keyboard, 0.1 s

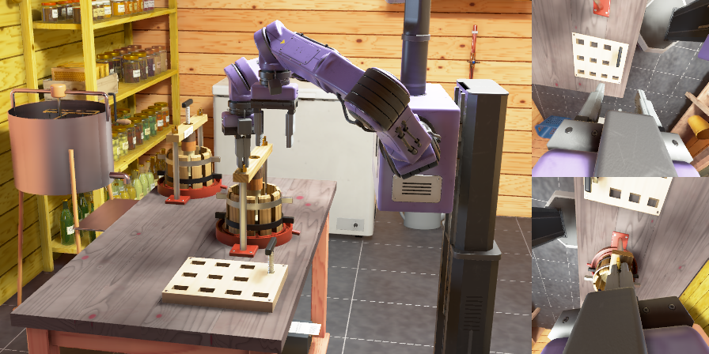R -55 470 1711, 0 100 0, -98 0 -18, 5. L 19 371 1525, 0 100 0, 98 0 -19, 56. Base. Camera 712, 0 28 96, 100 0 0

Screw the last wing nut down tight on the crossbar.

R> e7 x5
